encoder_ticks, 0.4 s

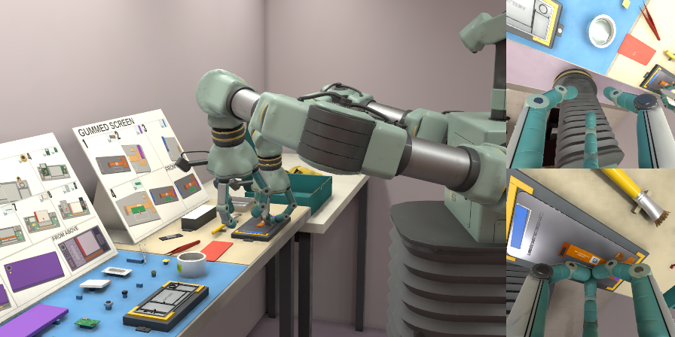R joints 106 43 -109 103 -118 108 -52, 488 -269 13, -4 -16 -99, -26 -95 17, 6, tips 0 -10 130, 10 6 132, -10 6 132. L joints 107 26 -93 81 -98 106 -29, 536 86 138, -7 -25 -97, 64 -76 14, 46, tips 0 31 147, 27 -15 147, -27 -15 146. Torso joints 251. Camera 416 1206 458, 8 -98 -20, -100 -8 -1
3251,2534,806,3217,704,3272,1460,6,0,-10,130,10,6,132,-10,6,132,3271,2349,990,2965,938,3259,1715,46,0,31,147,27,-15,147,-27,-15,146,251

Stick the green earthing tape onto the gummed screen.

3250,2534,805,3216,704,3272,1460,5,0,-11,131,9,6,132,-9,6,132,3270,2348,990,2964,938,3259,1714,46,0,30,146,27,-15,146,-27,-15,146,251
